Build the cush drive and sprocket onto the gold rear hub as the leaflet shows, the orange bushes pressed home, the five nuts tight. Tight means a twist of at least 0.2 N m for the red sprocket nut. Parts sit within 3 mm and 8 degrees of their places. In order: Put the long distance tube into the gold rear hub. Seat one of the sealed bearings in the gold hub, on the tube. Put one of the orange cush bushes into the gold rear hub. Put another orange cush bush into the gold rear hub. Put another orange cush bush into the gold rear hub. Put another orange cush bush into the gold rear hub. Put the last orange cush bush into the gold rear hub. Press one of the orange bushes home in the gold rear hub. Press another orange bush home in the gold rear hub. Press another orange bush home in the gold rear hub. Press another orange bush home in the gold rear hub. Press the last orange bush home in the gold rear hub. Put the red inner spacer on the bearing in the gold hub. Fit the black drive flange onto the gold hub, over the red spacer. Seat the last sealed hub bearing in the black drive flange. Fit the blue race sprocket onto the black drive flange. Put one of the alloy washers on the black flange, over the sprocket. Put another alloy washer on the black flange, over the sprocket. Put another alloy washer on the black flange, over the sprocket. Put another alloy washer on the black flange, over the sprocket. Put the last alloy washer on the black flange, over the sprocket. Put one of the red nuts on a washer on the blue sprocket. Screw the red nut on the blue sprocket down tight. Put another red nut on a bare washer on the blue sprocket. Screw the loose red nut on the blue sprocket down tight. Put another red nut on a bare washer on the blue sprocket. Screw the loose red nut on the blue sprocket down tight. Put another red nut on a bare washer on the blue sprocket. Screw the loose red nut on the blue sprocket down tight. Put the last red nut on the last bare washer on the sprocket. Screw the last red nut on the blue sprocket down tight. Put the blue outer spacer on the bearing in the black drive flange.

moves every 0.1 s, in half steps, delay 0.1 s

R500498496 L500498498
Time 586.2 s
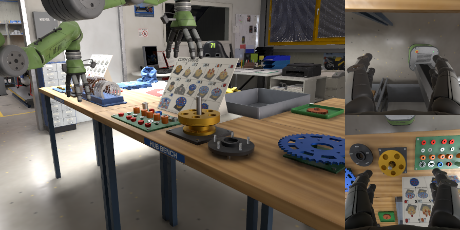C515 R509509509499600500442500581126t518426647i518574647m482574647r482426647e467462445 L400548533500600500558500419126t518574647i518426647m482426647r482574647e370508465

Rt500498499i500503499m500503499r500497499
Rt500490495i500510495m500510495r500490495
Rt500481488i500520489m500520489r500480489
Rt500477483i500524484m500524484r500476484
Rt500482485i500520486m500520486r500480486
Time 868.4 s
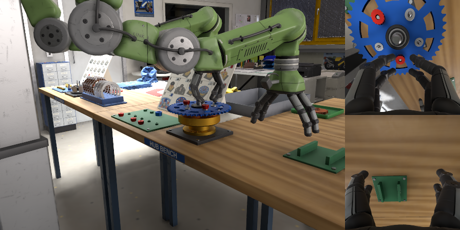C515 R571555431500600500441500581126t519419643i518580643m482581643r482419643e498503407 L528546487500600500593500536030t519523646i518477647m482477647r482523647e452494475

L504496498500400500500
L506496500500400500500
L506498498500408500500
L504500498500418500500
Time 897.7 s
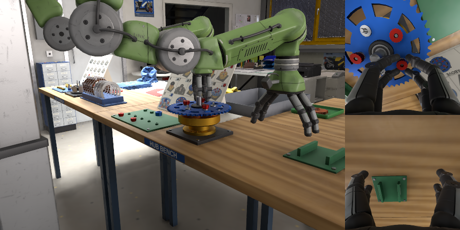C515 R571555431500600500441500581126t519419643i518580643m482581643r482419643e498503407 L525551513499600500464500593010t519513646i518487646m482487646r482513647e453493487

L498498500500380500500
L496498500500380500500
L496498498500380500500
L496498500500380500500
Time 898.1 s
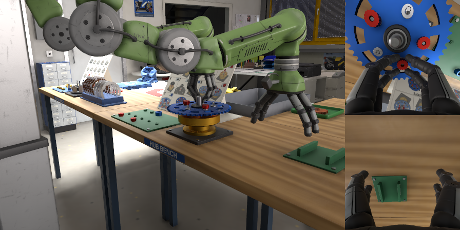C515 R571555431500600500441500580126t519419643i518580643m482581643r482419643e498503407 L525551513500600499405500530010t519513646i518487646m482487646r482513647e453489487

L496498500500380500500
L496498500500380500500
L496498500500380500500
L498498500500380500500
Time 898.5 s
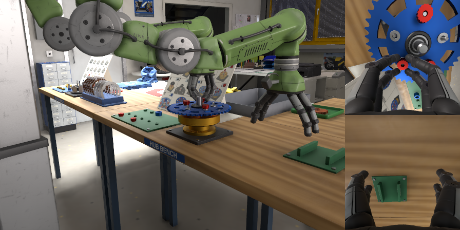C515 R571555431500600500441500580126t519419643i518580643m482581643r482419643e498503407 L525551513500600499417499444010t519513646i518487646m482487646r482513647e452484487

L498498500502380500500
L498498498502380500500
L496498498500380498500
L496498500500380498500
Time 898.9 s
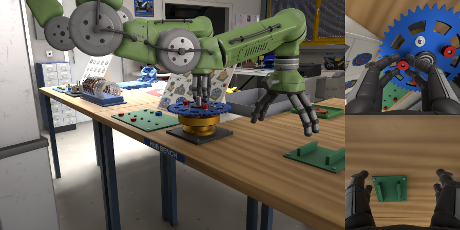C515 R571555431500600500441500580126t519419643i518580643m482581643r482419643e498503407 L525550513500600500492500400010t519513646i518487646m482487646r482513647e453480486

L496500500500380500500t500498500i500502500m500503500r500497500
L498498500500378500500t500495500i500504500m500505500r500495500
L496500498500388500500r500495500
L496500498500430500500t500495500i500504500m500505500r500497500
